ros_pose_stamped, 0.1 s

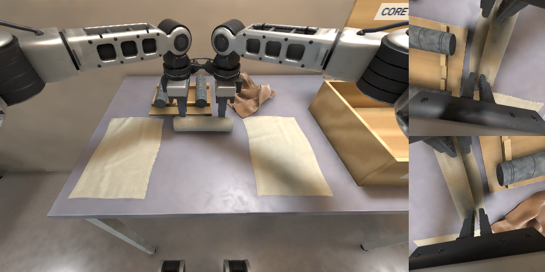R 524 -54 54, 1 0 -100, 100 -1 1, 12. L 525 66 54, 1 0 -100, -100 2 -1, 12. Base. Head 0 49. Camera 118 0 398, 66 0 -75, 0 -100 0
right_pose: {position: {x: 0.5236, y: -0.0543, z: 0.0537}, orientation: {x: 0.712, y: 0.702, z: 0.002, w: 0.002}}
right_gripper: {position: 0.0118}
left_pose: {position: {x: 0.5246, y: 0.0660, z: 0.0540}, orientation: {x: -0.700, y: 0.714, z: -0.002, w: 0.002}}
left_gripper: {position: 0.0117}
base: {forward: 0.0000, left: 0.0000, turn_left: 0.000}
head: {pan: -0.002, tilt: 0.850}

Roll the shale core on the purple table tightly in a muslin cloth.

right_pose: {position: {x: 0.5241, y: -0.0553, z: 0.0532}, orientation: {x: 0.712, y: 0.703, z: 0.001, w: 0.003}}
left_pose: {position: {x: 0.5251, y: 0.0650, z: 0.0535}, orientation: {x: -0.700, y: 0.714, z: -0.001, w: 0.001}}
left_gripper: {position: 0.0120}
